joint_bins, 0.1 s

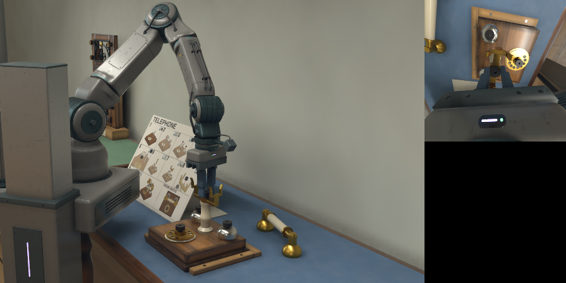R joints 30 44 -70 133 60 48 154, 82 -360 159, 0 0 -100, -90 44 0, 23. Torso joints 566. Base. Camera -1191 -728 606, 94 26 -23, 27 -96 2

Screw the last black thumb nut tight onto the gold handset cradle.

129 127 128 128 129 128 129 30 128 128 128 128
